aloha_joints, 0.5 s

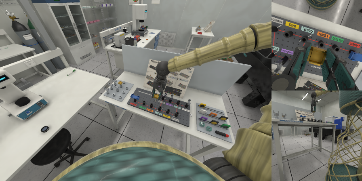R joints 140 43 32 129 -72 -56 -88, 569 -221 1044, 1 1 -100, 50 86 1, 36. Torso joints 706. Base. Camera 131 -10 1557, 70 -8 -71, -12 -99 0
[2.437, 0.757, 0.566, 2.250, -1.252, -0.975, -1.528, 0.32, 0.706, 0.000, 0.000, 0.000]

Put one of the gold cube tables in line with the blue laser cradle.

[2.448, 0.846, 0.463, 2.301, -1.365, -0.960, -1.536, 0.00, 0.707, 0.000, 0.000, 0.000]
